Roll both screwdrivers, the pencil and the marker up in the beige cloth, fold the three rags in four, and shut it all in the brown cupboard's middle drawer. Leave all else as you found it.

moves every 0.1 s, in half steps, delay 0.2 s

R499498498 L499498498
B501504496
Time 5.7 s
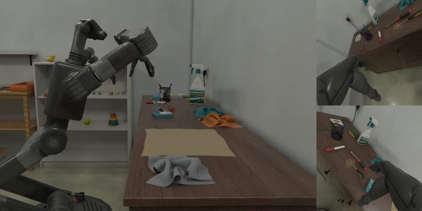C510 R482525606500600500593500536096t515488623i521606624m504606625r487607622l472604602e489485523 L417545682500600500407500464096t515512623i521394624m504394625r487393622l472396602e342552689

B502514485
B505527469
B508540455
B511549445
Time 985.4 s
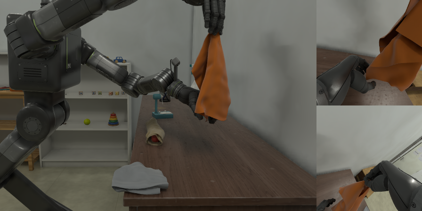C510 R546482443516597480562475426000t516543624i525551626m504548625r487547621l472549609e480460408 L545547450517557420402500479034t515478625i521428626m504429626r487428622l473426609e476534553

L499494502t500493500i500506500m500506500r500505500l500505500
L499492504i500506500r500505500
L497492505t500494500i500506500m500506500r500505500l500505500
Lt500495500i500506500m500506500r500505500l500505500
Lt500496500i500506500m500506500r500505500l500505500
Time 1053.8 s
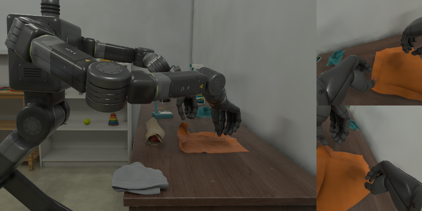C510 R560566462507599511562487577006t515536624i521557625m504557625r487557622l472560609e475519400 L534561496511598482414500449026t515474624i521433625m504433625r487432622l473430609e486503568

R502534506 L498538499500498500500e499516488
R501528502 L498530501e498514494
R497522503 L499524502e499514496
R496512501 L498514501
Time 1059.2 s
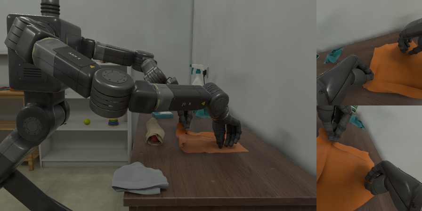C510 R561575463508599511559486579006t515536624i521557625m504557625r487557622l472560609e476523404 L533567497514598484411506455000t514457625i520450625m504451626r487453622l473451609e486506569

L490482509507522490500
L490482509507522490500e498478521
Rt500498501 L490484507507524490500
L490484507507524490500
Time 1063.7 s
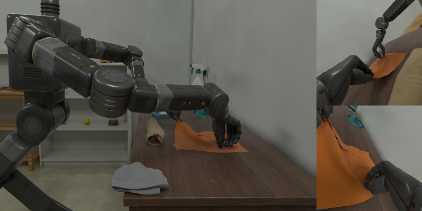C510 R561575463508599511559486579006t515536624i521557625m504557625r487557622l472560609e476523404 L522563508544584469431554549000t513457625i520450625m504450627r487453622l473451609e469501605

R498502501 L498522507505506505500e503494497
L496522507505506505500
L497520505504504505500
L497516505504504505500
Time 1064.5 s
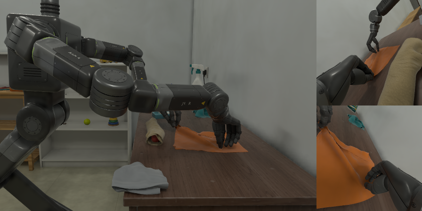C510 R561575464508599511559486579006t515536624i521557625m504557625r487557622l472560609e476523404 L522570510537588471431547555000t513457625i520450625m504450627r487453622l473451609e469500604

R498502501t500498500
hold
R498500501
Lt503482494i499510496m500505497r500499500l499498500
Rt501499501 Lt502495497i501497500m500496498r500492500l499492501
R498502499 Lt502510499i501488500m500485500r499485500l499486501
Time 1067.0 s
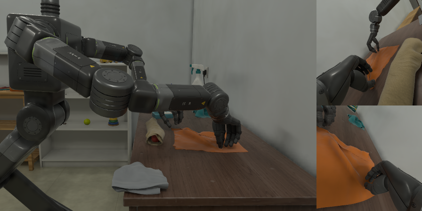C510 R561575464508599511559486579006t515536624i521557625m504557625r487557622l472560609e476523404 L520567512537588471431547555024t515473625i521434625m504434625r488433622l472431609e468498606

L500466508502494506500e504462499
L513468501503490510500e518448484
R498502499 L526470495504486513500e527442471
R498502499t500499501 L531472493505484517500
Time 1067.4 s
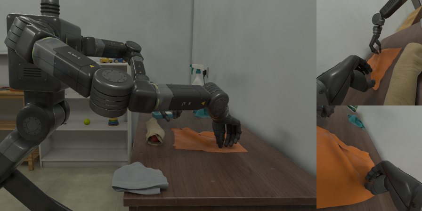C510 R561575464508599511559487580006t515536624i521557625m504557625r487557622l472560609e476523404 L520562513535590473428545553024t515473625i521434625m504434625r488433622l472431609e468492606

L533472493505482517500
R498500501t500499501 L535472492505482517500
L536474494504482515500
L536476494504484515500
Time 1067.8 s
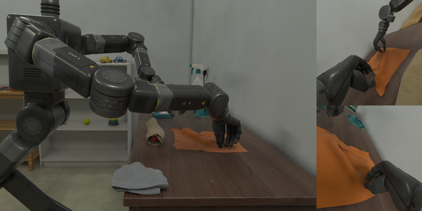C510 R561575464508599511559486579006t515537625i521557625m504557625r487557622l472560609e476523404 L527556512526594479416533544024t515473625i521434625m504434625r488433622l472431609e474481599

L537482491504484513500
L536488488501486510500
L535498486498486509500e518504468
Rt500498500 L535504486498486507500e517512472
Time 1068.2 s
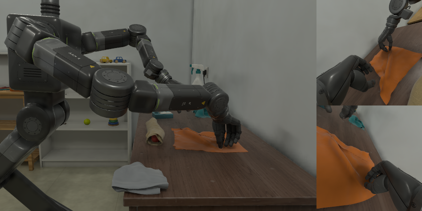C510 R561575464508599511559486579006t515537625i521557625m504557625r487557622l472560609e476523404 L534554510520597483410525535024t515473625i521434625m504434625r488433622l472431609e477473591

L537506485498486507500e518514470
L537506485497488505500e517506466
Rt500499500 L537506485497488505500
R498500499 L537502485497486505500
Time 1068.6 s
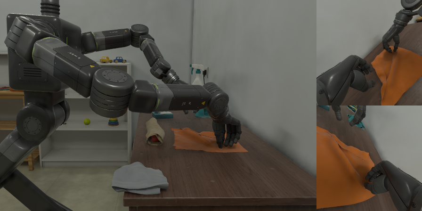C510 R561575464508599511559486579006t515536624i521557625m504557625r487557622l472560609e476523404 L541555508517597483406521528024t515473625i521434625m504434625r488433622l472431609e481475586

L534506488497488505500
L530504489497490505500
L521502492499492502500
L513500494501494502500
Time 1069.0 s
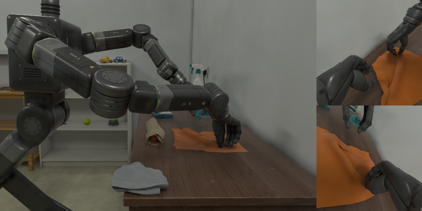C510 R561575463508599511559486579005t515537624i521557625m504557625r487557622l472560609e476523403 L548557505515597483404518520024t515473625i521434625m504434625r488433622l472431609e483476579

hold
Rt499498500
hold
hold
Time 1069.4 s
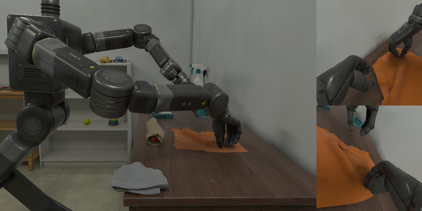C510 R561575463508599511559486579006t515537624i521557625m504557625r487557622l472560609e476523403 L550557504514598483403517518024t515473625i521434625m504434625r488433622l472431609e484476577

hold
R498500501
Rt499498501 L499498502
hold
Rt499497501
Rt499497501
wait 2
L500500500t500494500i500505500m500505500r500506500l500505500
L505502496499500498500
Rt499497501 L512504492499498496500i500505500m500505500l500505500
L518506489500496494500t500495498i500503499m500501499
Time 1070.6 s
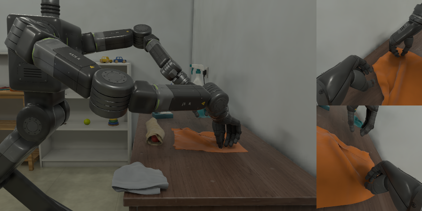C510 R561575463508599511559486579005t515537624i521557625m504557625r487557622l472560609e476523403 L550557504515598483403518517017t515469625i521438626m504437625r487438622l472435609e484477577

L523510487500496492500t501487496i500507498m500503499
L529512483500496492500t499500500i500500501m500501500
L530514483500496492500i500498501e510524470
Rt499496501 L530510483501496489500e510522468
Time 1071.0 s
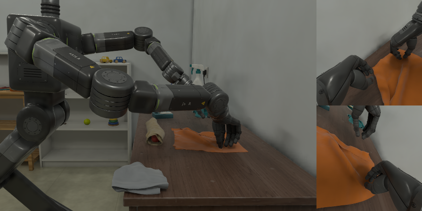C510 R561575463508599511559486579005t515537625i521557625m504557625r487557622l472560609e476523403 L556560501520597484404522515006t515462623i521442625m504440625r488439622l472437609e486481574

L529512483501496489500t500503501
L530512483499496490500e506538477
L530512483500496492500e505552482
L531512485500496492500e503554482
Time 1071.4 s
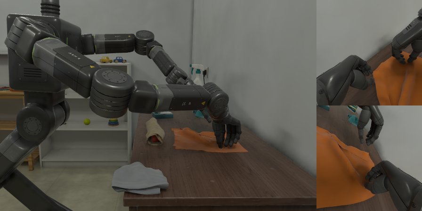C510 R561575463508599511559486579006t515536625i521557625m504557625r487557622l472560609e476523404 L562562498526595484405528512012t515467624i521440626m504440625r488439622l472437609e488486568

L529514485501496489500e501554481
Rt499497500 L527516486501496489500e500544477
L523522487500498494500
L520526490
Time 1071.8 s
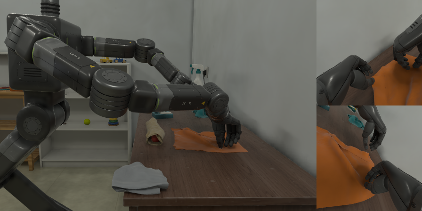C510 R561575463508599511559486579006t515536625i521557625m504557625r487557622l472560609e476523404 L568565495532594486406533511012t515467625i521439626m504440625r488439622l472437609e488496564

R498500501 L516526491
L511524495
L507516496
Rt500497501 L504510499
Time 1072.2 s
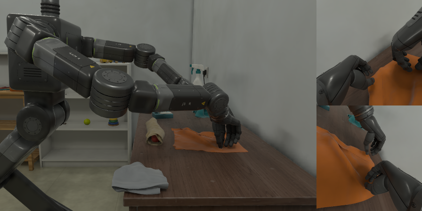C510 R561575463508599511559486579006t515536624i521557625m504557625r487557622l472560609e476523404 L572571493532594486406534510012t515467625i521439626m504440625r488439622l472437609e488501559

L502504499
hold
L498498501
hold
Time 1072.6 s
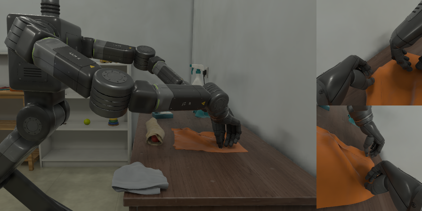C510 R561575463508599511559486579006t515536624i521557625m504557625r487557622l472560609e476523404 L572572493533593486407534510012t515467625i521439626m504440625r488439622l472437609e488502558

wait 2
L498498501
L497500497
Rt500498501 L496502495
L498502492
L498500492
L496500495
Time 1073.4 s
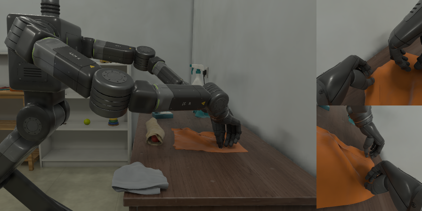C510 R561575463508599511559486579006t515536625i521557625m504557625r487557622l472560609e476523404 L572573491533593486407534510012t515467625i521439626m504440625r488439622l472437609e488503557

hold
L498498501
hold
hold
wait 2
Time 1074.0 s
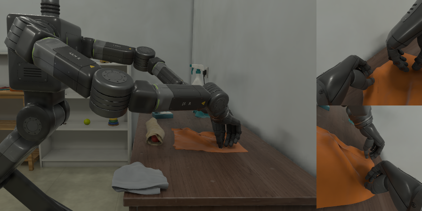C510 R561575463508599511559486579006t515536625i521557625m504557625r487557622l472560609e476523404 L572573491533593486407534510012t515467625i521439626m504440625r488439622l472437609e488503556

hold
L499500502
hold
L498500501
L500500500
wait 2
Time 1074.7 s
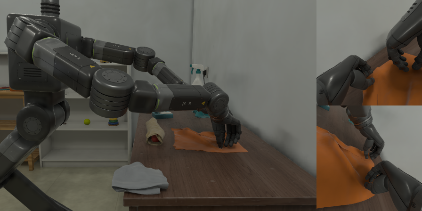C510 R561575463508599511559486579006t515536625i521557625m504557625r487557622l472560609e476523404 L572573491533593486407534510012t515467625i521439626m504440625r488439622l472437609e488504556

hold
Rt499497500
L499498502
L500500506
L501500512
L504500515
L506500519
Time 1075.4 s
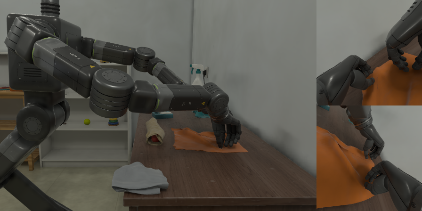C510 R561575463508599511559486579006t515536624i521557625m504557625r487557622l472560609e476523404 L573574491533593486407534510012t515467625i521439626m504440625r488439622l472437609e488504556

Rt500497501 L507500523
R498502501 L507500525
L507500523t499501500
R498500501 L507500523
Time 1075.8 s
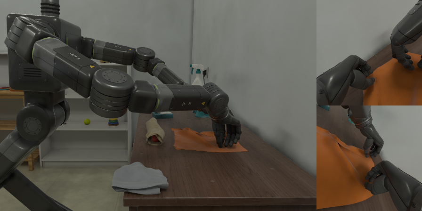C510 R561575463508599511559486579006t515536624i521557625m504557625r487557622l472560609e476523404 L574574495533593486407534510011t516466624i521439626m504440625r488439622l472437609e488504559

L507500523
R498502501 L507500525t498502500
L507500523
L506500521
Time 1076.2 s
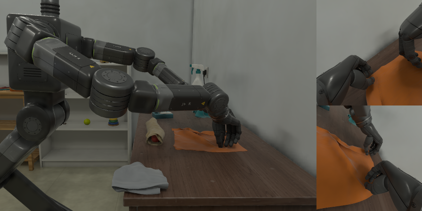C510 R561575463508599511559486579006t515536624i521557625m504557625r487557622l472560609e476523404 L576574499532594486407534510011t516465624i521439626m504440625r488439622l472437609e487504561

R498500501 L506500519t497503501
L502500516
R498502501 L501500512
L500500506501500498500
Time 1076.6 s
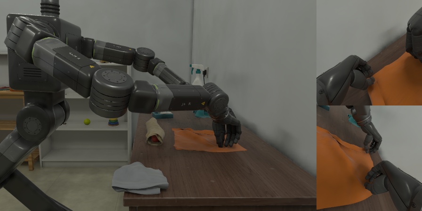C510 R561575463508599511559486579006t515536624i521557625m504557625r487557622l472560609e476523404 L577574503532593486407534510011t516465624i521439626m504440625r488439622l472437609e487504563

Lt497504501
R498500501t499497501
hold
R498502501 Lt497504500
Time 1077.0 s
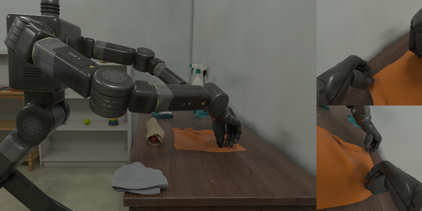C510 R561575463508599511559486579006t515537624i521557625m504557625r487557622l472560609e476523404 L577574503533593486407535510012t515466624i521439626m504440625r488439622l472437609e487504563

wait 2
R498500501
L499500502
R498502501 L499500504
L500500508
R498500501 L502500514
L505500517t498503501
L506500521
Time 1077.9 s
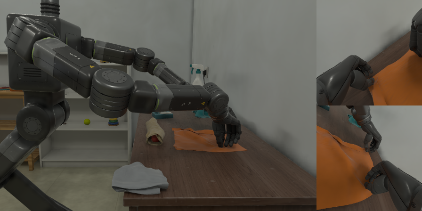C510 R561575463508599511559486579006t515536624i521557625m504557625r487557622l472560609e476523404 L578574505533593486407535510012t515467624i521439626m504440625r488439622l472437609e487504564

R498502501 L507500523
Rt500496501 L506502527
L506500527
R498500501 L505502526501500502500
